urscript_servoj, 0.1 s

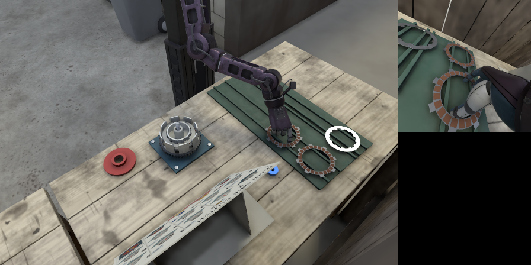R joints 23 25 -22 70 4 -58 60, 562 -280 22, 8 12 -99, 78 -62 -1, 41, tips 13 3 105, 18 79 105, 5 34 54, -8 32 50, -18 32 46. Torso joints 862. Base. Camera 747 -906 792, -43 46 -78, 77 63 -5
servoj([0.4059, 0.4279, -0.3779, 1.2230, 0.0747, -1.0072, 1.0475])
rq_move(126)
set_thumb([0.013, 0.003, 0.105])
set_index([0.018, 0.079, 0.105])
set_middle([0.005, 0.034, 0.054])
set_ring([-0.008, 0.032, 0.050])
set_little([-0.018, 0.032, 0.046])
set_torso([0.862])
set_base([0.000, 0.000, 0.0000])

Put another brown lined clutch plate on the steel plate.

servoj([0.3950, 0.4593, -0.3626, 1.3312, 0.1006, -1.0901, 1.0338])
rq_move(57)
set_thumb([0.012, -0.011, 0.102])
set_index([0.018, 0.093, 0.102])
set_ring([-0.008, 0.032, 0.049])
set_little([-0.017, 0.032, 0.046])
set_base([0.000, 0.000, -0.0002])
